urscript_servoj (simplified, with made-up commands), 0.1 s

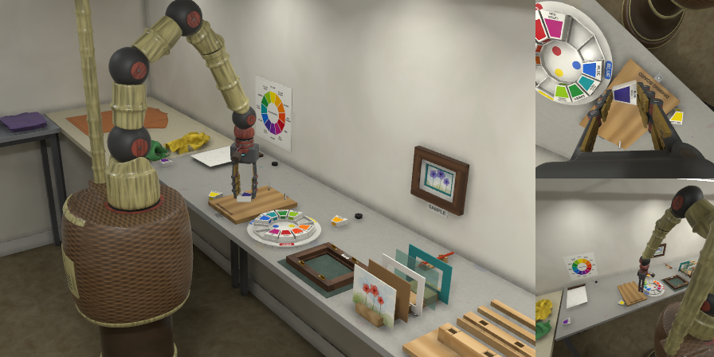R joints -14 5 42 106 2 26 -36, 456 114 922, 1 2 -100, -75 66 1, 47. Torso joints 277. Base. Camera -385 -1808 1846, 40 83 -38, 90 -44 0
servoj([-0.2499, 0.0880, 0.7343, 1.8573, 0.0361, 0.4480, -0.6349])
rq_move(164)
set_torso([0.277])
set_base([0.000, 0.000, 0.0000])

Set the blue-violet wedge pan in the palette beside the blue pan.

servoj([-0.1160, 0.0837, 0.7427, 1.8712, -0.0051, 0.4362, -0.8714])
rq_move(176)
set_base([0.000, 0.000, 0.0004])
